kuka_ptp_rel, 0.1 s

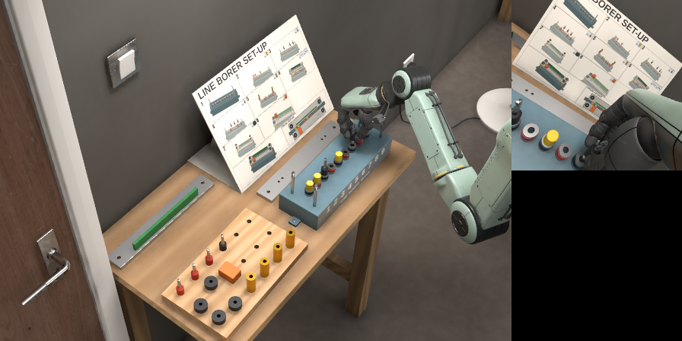R joints 39 4 113 14 -83 -22, 504 -257 123, 0 0 -100, 97 -25 0, 7, tips 19 42 148, 31 69 150, 8 68 149, -13 52 68. Torso joints 721. Base. Camera 71 1035 1426, 33 -59 -73, -87 -49 0

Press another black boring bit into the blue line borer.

PTP_REL {A1 0.43, A2 -0.65, A3 0.34, A4 0.94, A5 1.07, A6 -0.36}
GRIP(0.0)
